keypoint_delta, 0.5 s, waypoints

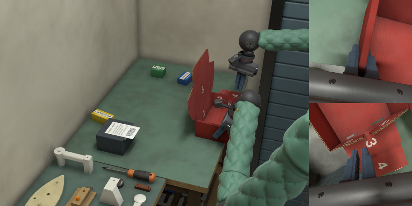R 357 997 1635, -13 98 -13, -79 -3 61, 7. L 242 1069 1402, -47 86 19, 38 0 93, 9. Camera 1902, 0 55 84, 100 0 0

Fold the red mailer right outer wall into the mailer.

R550514548483496490505500493 L499502500498502489504502505
